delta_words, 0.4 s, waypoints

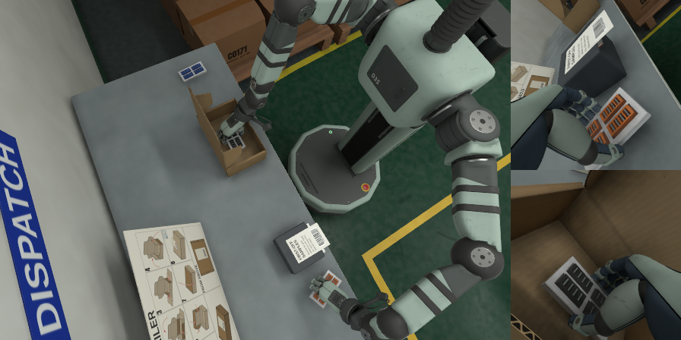R -56 949 425, 0 100 1, -88 0 -48, 48, tips 12 8 104, 18 68 105, 3 68 105, -10 69 102. L 238 936 -75, -1 100 1, 76 2 -65, 48, tips 13 -8 105, 18 -68 105, 3 -68 105, -11 -68 102. Base. Camera 977, 3 95 31, 100 -3 0

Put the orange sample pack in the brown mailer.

R down 9 tipaway 0 close 15t500517498i500492499m500493499r500498500 L up 1 close 15t501481498i500511499m500506499r500502499 B500500500
